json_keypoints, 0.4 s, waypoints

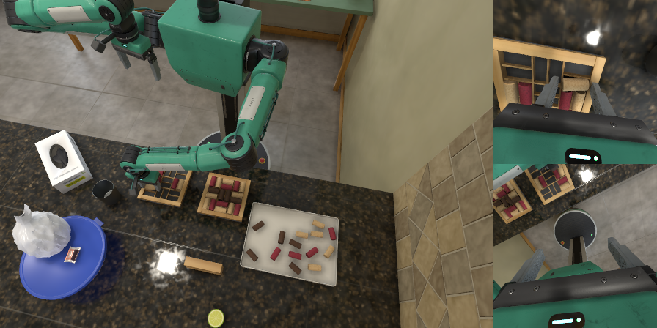R 355 -101 435, 0 0 -100, -10 -99 0, 110. L 579 -71 38, 2 -1 -100, 15 -99 1, 55. Base. Camera 886 453 1049, -47 -17 -87, -36 93 0
{"right": {"points": [355.4, -100.8, 554.5, 362.1, -36.0, 434.6, 348.5, -165.3, 434.5]}, "left": {"points": [576.3, -70.0, 157.6, 584.5, -108.2, 38.1, 573.0, -33.9, 37.2]}, "base": [0.0, 0.0, 0.000]}

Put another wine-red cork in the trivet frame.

{"right": {"points": [355.7, -101.0, 554.5, 361.6, -36.5, 434.4, 348.7, -165.8, 434.6]}, "left": {"points": [576.7, -70.1, 160.9, 585.4, -111.7, 41.3, 572.0, -30.6, 40.4]}, "base": [0.0, 0.2, 0.000]}
